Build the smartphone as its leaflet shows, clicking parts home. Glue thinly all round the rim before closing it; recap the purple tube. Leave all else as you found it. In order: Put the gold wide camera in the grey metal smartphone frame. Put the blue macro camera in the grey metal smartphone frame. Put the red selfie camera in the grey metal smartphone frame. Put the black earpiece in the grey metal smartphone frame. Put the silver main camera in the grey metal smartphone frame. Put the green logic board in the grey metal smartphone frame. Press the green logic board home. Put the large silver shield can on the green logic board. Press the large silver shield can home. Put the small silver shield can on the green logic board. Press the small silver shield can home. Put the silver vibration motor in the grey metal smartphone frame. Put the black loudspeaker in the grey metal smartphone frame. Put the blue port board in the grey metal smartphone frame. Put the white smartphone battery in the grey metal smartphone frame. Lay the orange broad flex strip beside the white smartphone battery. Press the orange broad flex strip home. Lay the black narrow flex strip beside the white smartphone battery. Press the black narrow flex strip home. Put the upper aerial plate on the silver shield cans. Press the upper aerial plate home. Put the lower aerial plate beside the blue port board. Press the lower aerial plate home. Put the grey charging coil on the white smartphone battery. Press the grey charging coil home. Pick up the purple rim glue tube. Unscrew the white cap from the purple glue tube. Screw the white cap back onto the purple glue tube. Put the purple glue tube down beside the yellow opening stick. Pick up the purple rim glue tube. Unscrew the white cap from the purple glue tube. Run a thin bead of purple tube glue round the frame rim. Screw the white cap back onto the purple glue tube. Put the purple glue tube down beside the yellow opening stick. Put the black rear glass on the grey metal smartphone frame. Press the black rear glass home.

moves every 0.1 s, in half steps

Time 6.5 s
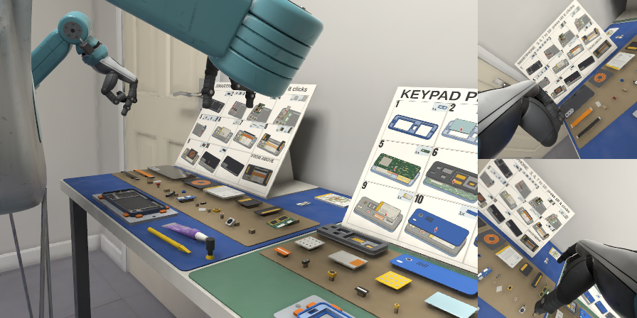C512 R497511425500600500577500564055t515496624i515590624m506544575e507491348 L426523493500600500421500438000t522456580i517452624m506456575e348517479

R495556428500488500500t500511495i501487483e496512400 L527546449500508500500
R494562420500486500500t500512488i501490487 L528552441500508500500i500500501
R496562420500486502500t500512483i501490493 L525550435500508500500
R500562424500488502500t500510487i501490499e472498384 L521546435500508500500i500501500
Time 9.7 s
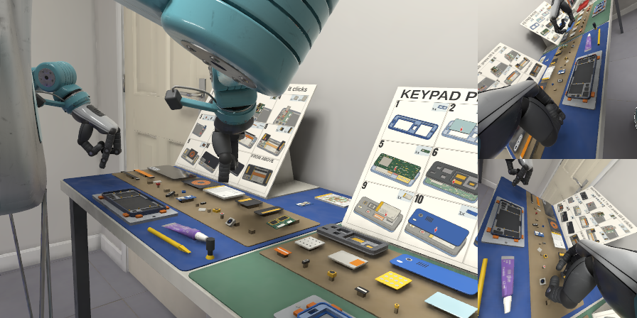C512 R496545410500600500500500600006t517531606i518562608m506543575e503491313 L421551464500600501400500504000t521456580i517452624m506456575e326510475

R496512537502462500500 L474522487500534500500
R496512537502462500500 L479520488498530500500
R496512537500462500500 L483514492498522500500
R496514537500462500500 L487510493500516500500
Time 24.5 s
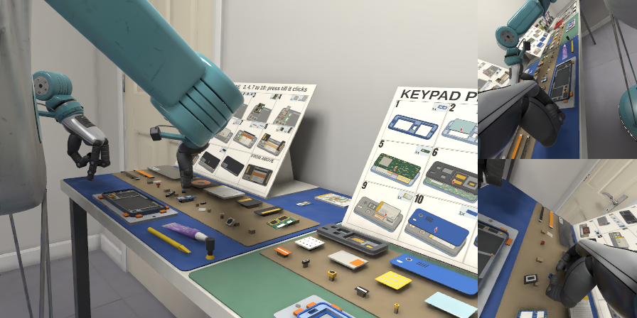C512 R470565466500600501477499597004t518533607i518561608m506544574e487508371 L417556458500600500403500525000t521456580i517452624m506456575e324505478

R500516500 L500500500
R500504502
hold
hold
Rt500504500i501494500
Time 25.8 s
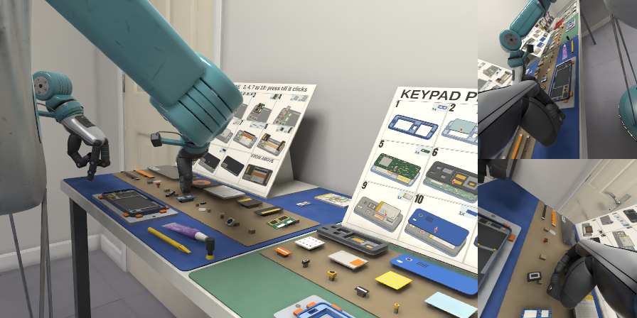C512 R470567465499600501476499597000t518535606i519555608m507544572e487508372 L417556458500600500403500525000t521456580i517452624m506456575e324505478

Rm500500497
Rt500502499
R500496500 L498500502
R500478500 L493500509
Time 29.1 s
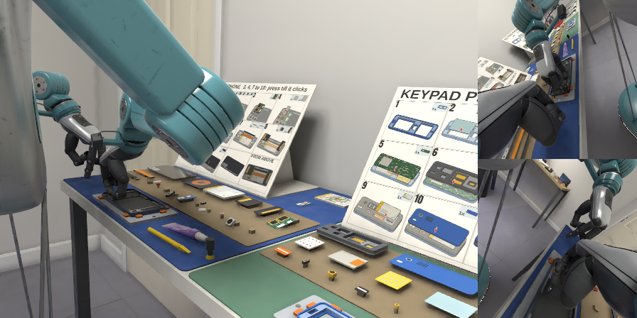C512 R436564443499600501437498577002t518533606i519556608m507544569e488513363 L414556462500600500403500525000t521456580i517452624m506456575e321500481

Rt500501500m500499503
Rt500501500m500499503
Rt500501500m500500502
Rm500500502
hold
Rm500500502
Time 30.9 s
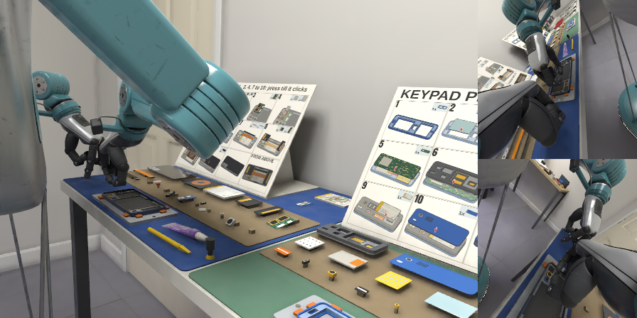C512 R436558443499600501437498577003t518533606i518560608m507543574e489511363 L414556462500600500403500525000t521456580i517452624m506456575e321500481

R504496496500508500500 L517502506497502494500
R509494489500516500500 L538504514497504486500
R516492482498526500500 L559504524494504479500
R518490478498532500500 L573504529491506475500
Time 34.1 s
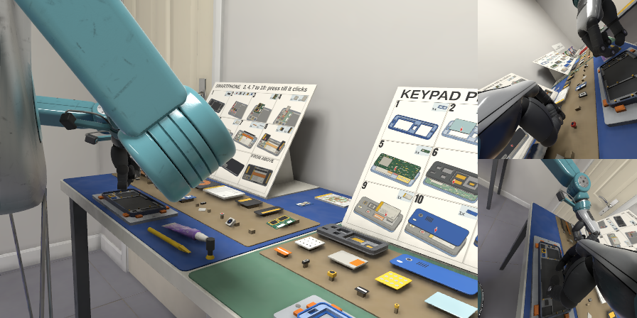C512 R446556431499600500493500600003t518533606i518560608m507543574e486518345 L454558475540590485415543531000t521456580i517452624m506456575e346514482

L414494483509494527500
L408496482509494529500
L408494482509494531500
L410494481509494531500
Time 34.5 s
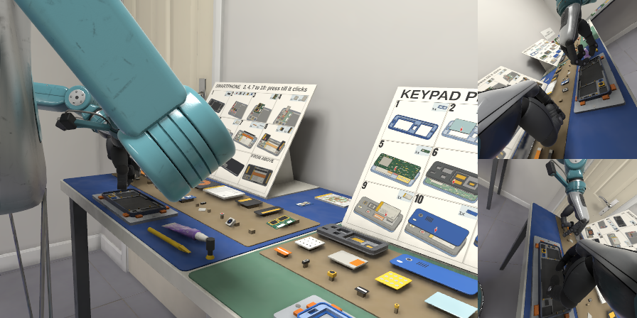C512 R446556431499600500493500600003t518533606i518560608m507543574e486518345 L435557471521598493407522529000t521456580i517452624m506456575e332504485

L416496483509494529500
L426498486507494525500
L445498490506496519500
L463498492503498514500
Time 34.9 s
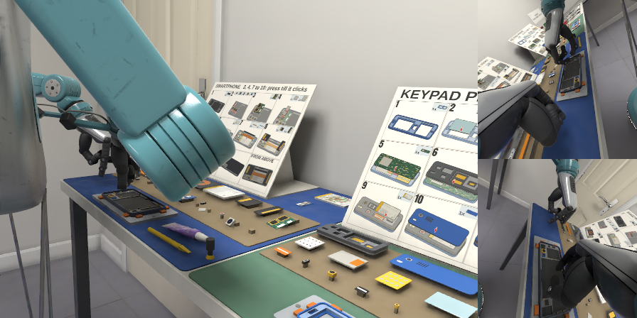C512 R446556431499600500493500600003t518533606i518560608m507543574e486518345 L418556468504600499404504526000t521456580i517452624m506456575e324496486

L481500496501500508500
L494500499500500504500
hold
hold
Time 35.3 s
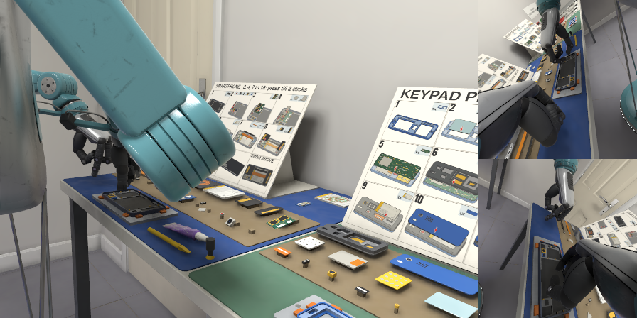C512 R446556431499600500493500600003t518533606i518560608m507543574e486518345 L416556468500600500403500526000t521456580i517452624m506456575e323495486

L500500500
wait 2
R504500520500494500500
R506498542500484500500
R511498565500474500500
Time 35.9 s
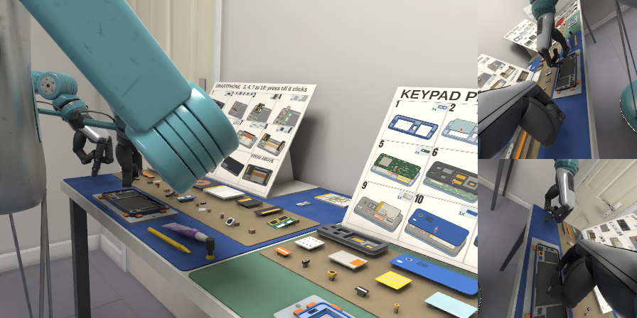C512 R447556437500600500485500599003t518533606i518560608m507543574e487517349 L416556468500600500403500526000t521456580i517452624m506456575e323495486

R512496579502468500500
R515494589502464500500
R516494593502462500500
R516494595502460502500
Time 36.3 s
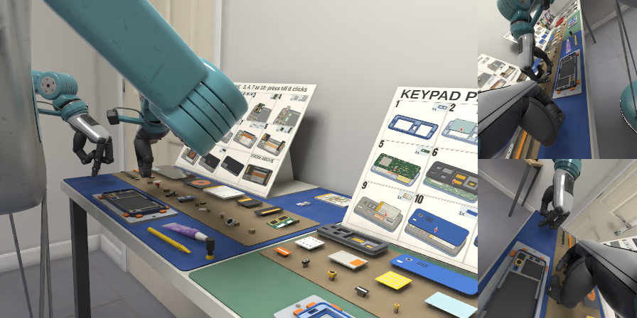C512 R450555455500600500460500592003t518533606i518560608m507543574e489510365 L416556468500600500403500526000t521456580i517452624m506456575e323495486

R516496595502462502500
R517496589502464500500
R514500577502468500500
R509512549502478500500e474472555
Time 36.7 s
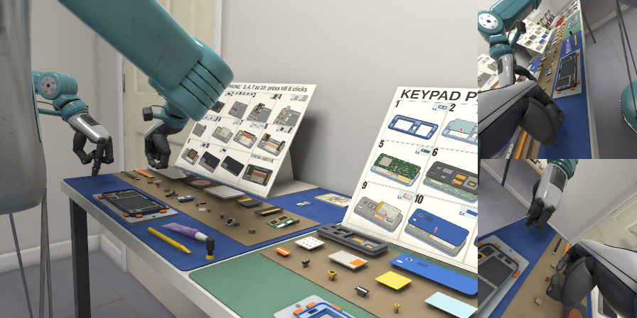C512 R452555473499600501439499579003t518533606i518560608m507543574e484502384 L416556468500600500403500526000t521456580i517452624m506456575e323495486

R504524524e487482530
R503520506e497492510
Re500500502
hold
hold
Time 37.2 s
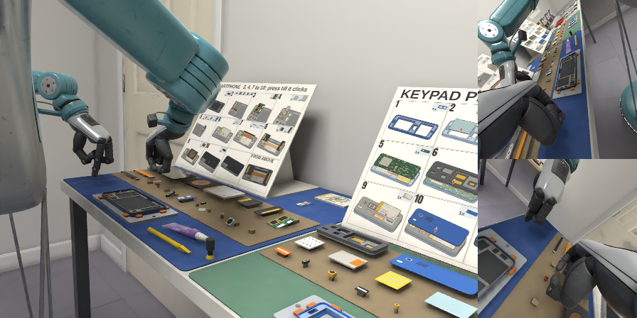C512 R453558474499600501437499578003t518533606i518560608m507543574e482499387 L416556468500600500403500526000t521456580i517452624m506456575e323495486

hold
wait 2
R500516500e498498502
R500530500e496498504
R500534500500502500500e494502505
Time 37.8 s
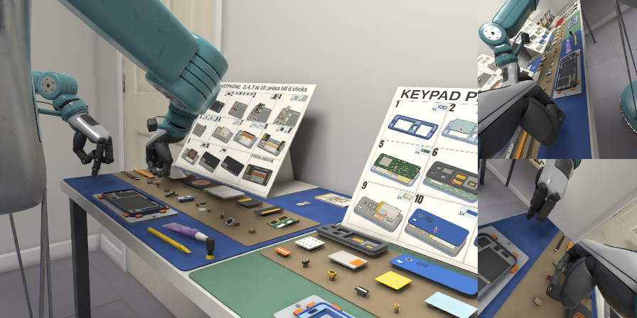C512 R453561474499600501437499578003t518533606i518560608m507543574e482499388 L416556468500600500403500526000t521456580i517452624m506456575e323495486

R500528500
R500518500
R500506500
hold
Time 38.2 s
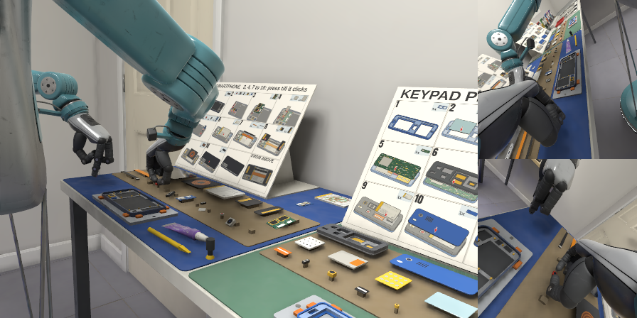C512 R453565474499600501438499578003t518533606i518560608m507543574e480500388 L416556468500600500403500526000t521456580i517452624m506456575e323495486

hold
Rt500505500i501495500
hold
Rt500504500i501495500
Ri500495500
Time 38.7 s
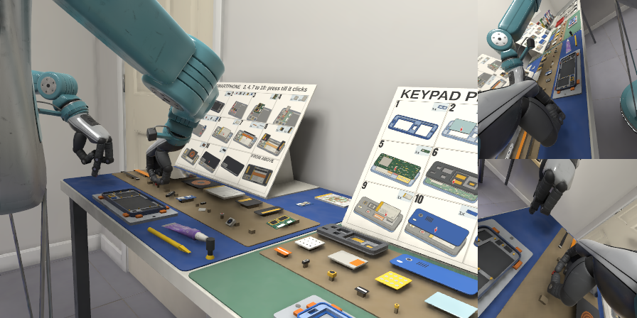C512 R453565474499600501438499578000t518538606i519556608m507543574e481500388 L416556468500600500403500526000t521456580i517452624m506456575e323495486

Rt500497500i500499500
Rt500499498i500498498m500500498
Rm500500497
Rt500502499i500497499m500500497
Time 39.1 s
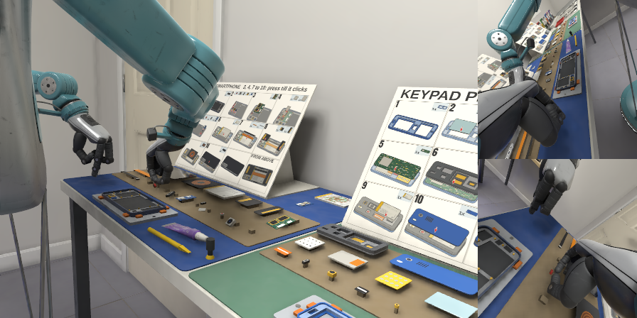C512 R453565474499600501438499578000t517536605i519554607m507543573e481500388 L416556468500600500403500526000t521456580i517452624m506456575e323495486

Rm500500497
Rt500504501i500498501m499500503
hold
Rt500504501
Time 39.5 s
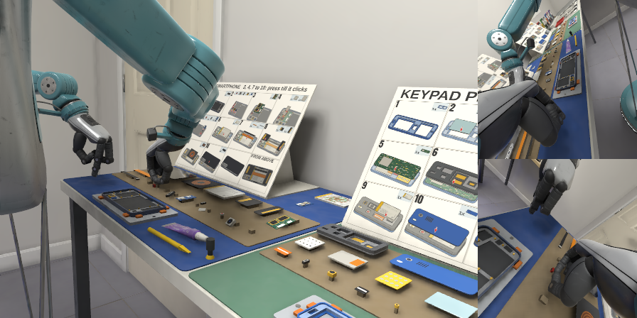C512 R453565474499600501438499578000t517539606i519552608m506543573e481500388 L416556468500600500403500526000t521456580i517452624m506456575e323495486

Rt500497501i499506500m500501501
Rt500494501i499508500
hold
Rt500496500
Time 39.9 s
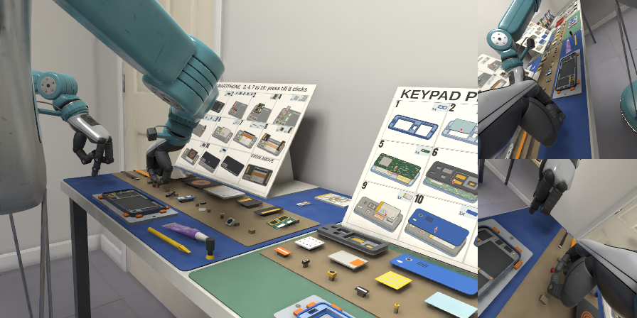C512 R453565474499600501438499578001t517535607i518559608m506544574e481500388 L416556468500600500403500526000t521456580i517452624m506456575e323495486

hold
Rt500499499
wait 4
R500496500
R500482500
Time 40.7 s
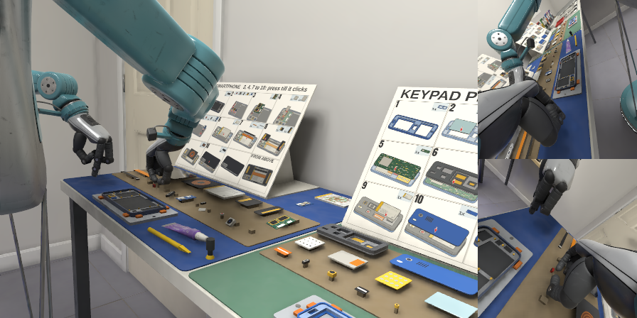C512 R453565474499600501438499578003t517533606i518560608m506544574e481500388 L416556468500600500403500526000t521456580i517452624m506456575e323495486

R500468500e518480500
R500466500e522474502
R500474500e518478500
R500486500e508488501
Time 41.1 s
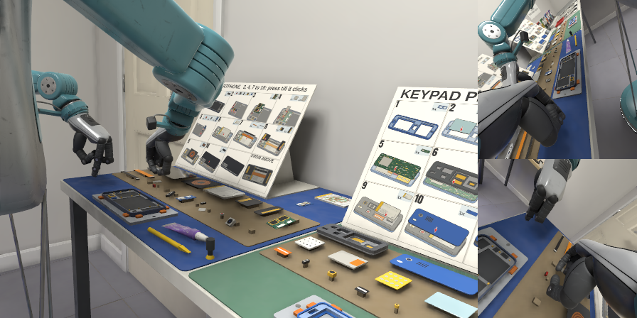C512 R453559474499600501438499578003t517533606i518560608m506544574e484496388 L416556468500600500403500526000t521456580i517452624m506456575e323495486

hold
hold
hold
hold
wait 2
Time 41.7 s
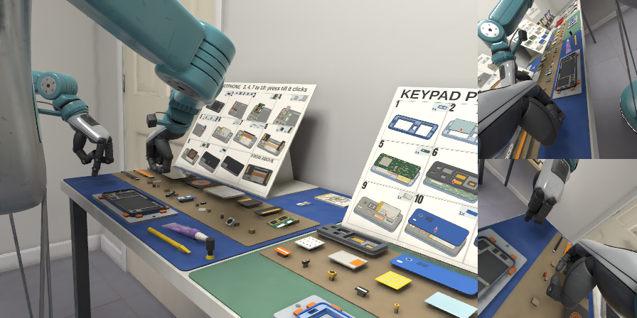C512 R453558474499600501438499578003t517533606i518560608m506544574e485495388 L416556468500600500403500526000t521456580i517452624m506456575e323495486

R502508504500492500500i500499499
R507516507500486500500t500502499i500497498m500500498
R509520509500484500500t500502501i500499500m500499500
R507516507500486500500t500501500i500499500m500500499
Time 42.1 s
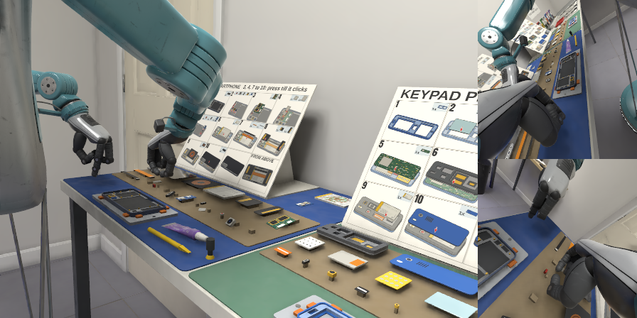C512 R454561476499600501431499572001t517535606i518559607m506543573e481496391 L416556468500600500403500526000t521456580i517452624m506456575e323495486

R504510504500490500500t500501500i500499500m500500498
Rm500500497
Rt500499500m500500501
Rt500500501i500501501
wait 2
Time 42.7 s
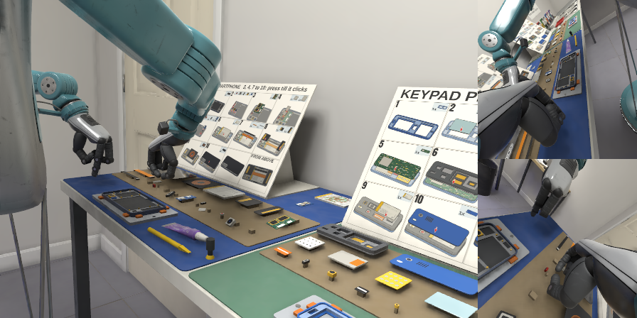C512 R454562476499600501429499570001t517535607i518559608m506543574e479496392 L416556468500600500403500526000t521456580i517452624m506456575e323495486

Rm500500501
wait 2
R500516500
R498530500
R494530497
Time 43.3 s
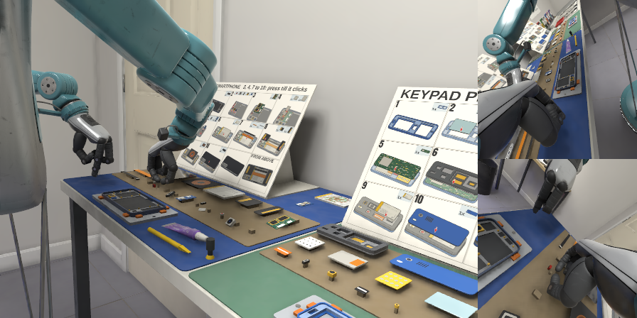C512 R454566476499600501429499570001t517535607i518559608m506543574e477497393 L416556468500600500403500526000t521456580i517452624m506456575e323495486

R491516493502500500500
R491508489
R491500489
R491482493
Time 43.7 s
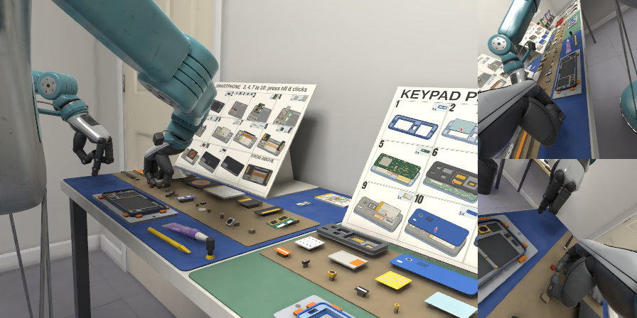C512 R452567474499600502429498570001t517535607i518559608m506543574e478499391 L416556468500600500403500526000t521456580i517452624m506456575e323495486

R495468494
R500460498
R500464500
R500476500
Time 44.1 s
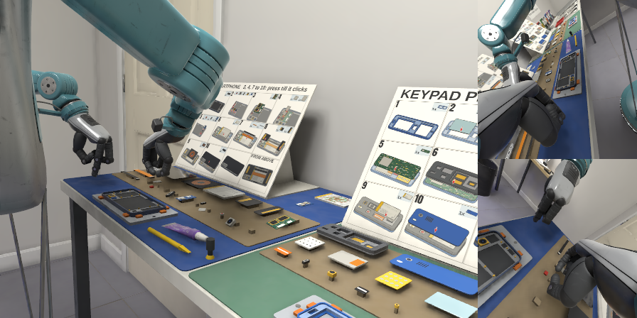C512 R452559474499600502429498570001t517535607i518559608m506543574e482497389 L416556468500600500403500526000t521456580i517452624m506456575e323495486

hold
hold
hold
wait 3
R490498501t500498500i499502500
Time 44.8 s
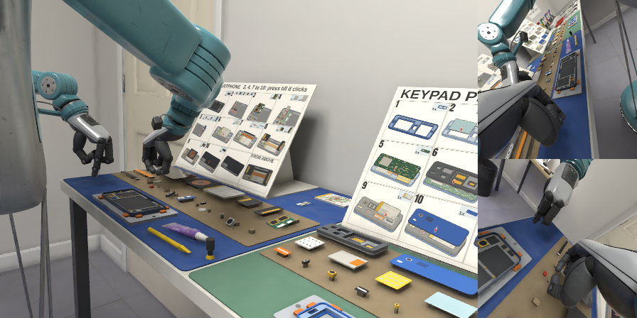C512 R452559473499600501429498570001t517535607i518559608m506543574e483496389 L416556468500600500403500526000t521456580i517452624m506456575e323495486

R482496502e499492508
R484496502e499492508
Re500498504
hold
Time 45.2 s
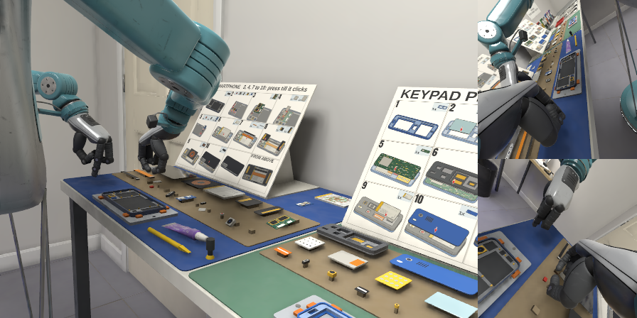C512 R449558474499600501429498570003t517534607i518561608m506543574e483495390 L416556468500600500403500526000t521456580i517452624m506456575e323495486

R500500500 L500498500
hold
hold
hold
R500506500509500491500
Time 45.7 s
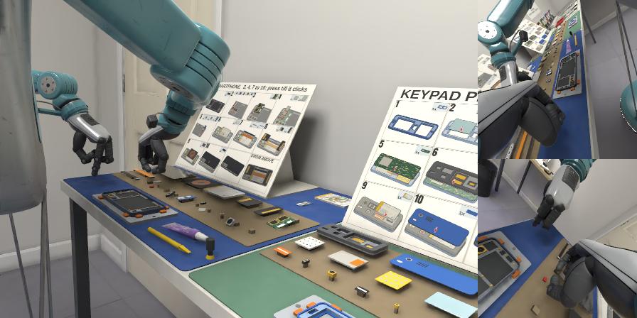C512 R449558474499600502429498570003t517534607i518561608m506543574e483496390 L416556468500600500403500526000t521456580i517452624m506456575e323495486

R498510498518500480500
R498514496524500475500
R498514498527500473500
R498516496527498473500
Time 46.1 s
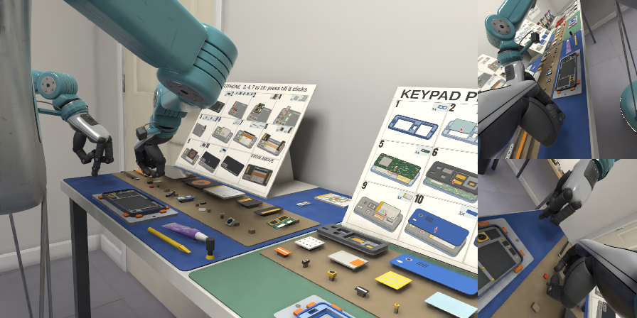C512 R449561474515597517429499570003t517534607i518561608m506543574e486497386 L416556468500600500403500526000t521456580i517452624m506456575e323495486

R496516496526498475500
R498524498516500484500
R498532500
R500524502
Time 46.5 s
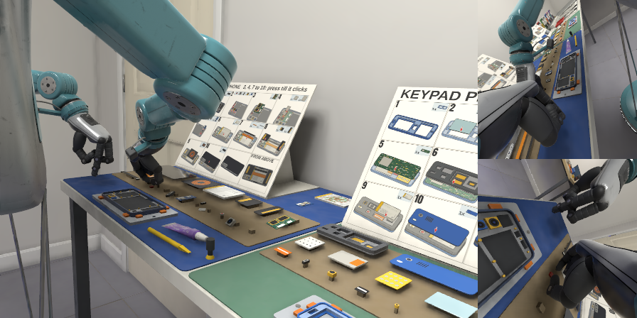C512 R449565474526592529428498569003t517534607i518561608m506543574e485501383 L416556468500600500403500526000t521456580i517452624m506456575e323495486

hold
hold
hold
Rt500506500i501494500
hold
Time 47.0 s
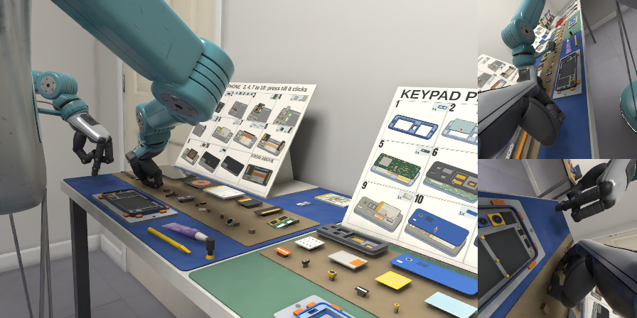C512 R449566474526592529428498569000t517536607i518558609m506543574e485502383 L416556468500600500403500526000t521456580i517452624m506456575e323495486

Ri501494499
Rt500502499i500494499
Rt500498498i500497498m500500499
Rt501499498m500500497
